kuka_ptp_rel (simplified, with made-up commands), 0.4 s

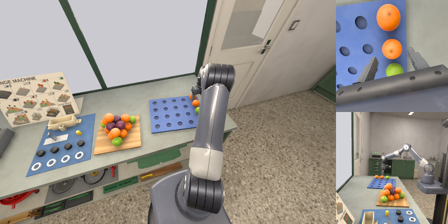R joints 28 56 56 3 64 -32, 601 -273 89, 9 1 -100, 5 -100 0, 70. Torso joints 530. Base. Camera 16 130 704, 63 -19 -75, -29 -96 0

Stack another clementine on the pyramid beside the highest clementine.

PTP_REL {A1 -0.36, A2 3.67, A3 0.89, A4 -0.49, A5 -4.64, A6 0.34}
GRIP(62.3)
